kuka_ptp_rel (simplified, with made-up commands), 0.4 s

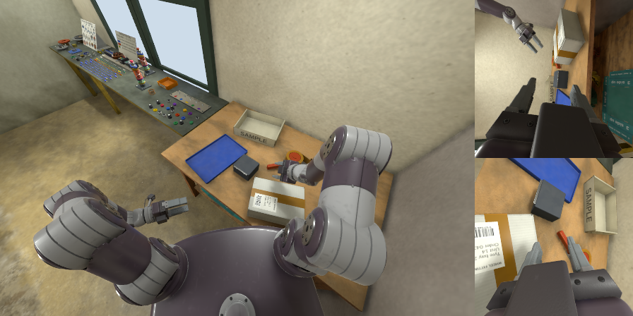R joints 29 -8 68 103 -70 -32 -32, 407 -256 213, 60 23 -76, 79 -30 53, 52. L joints 48 33 72 72 -124 -82 -87, 303 185 182, 23 -96 -18, -4 17 -98, 70. Torso joints 795. Base. Camera 13 -10 872, 60 -8 -80, -13 -99 0

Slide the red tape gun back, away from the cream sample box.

R: PTP_REL {A1 0.10, A2 -0.01, A3 -0.01, A4 0.04, A5 -0.08, A6 -0.06, A7 -0.02}
L: PTP_REL {A1 0.00, A2 -0.10, A3 0.06, A4 0.09, A5 0.00, A6 0.04, A7 -0.06}
SET_base({forward 24.6, left -7.8, turn_left 11.65})
